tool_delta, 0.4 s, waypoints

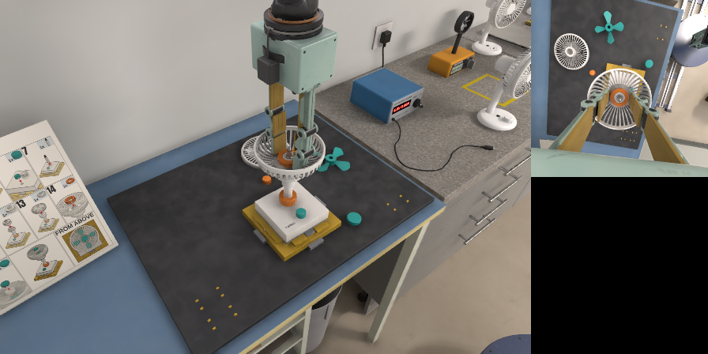R 39 473 571, 0 100 0, 63 0 -78, 52. Camera 689, -1 69 72, 100 2 0

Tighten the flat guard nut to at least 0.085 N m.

R500501500500500423501
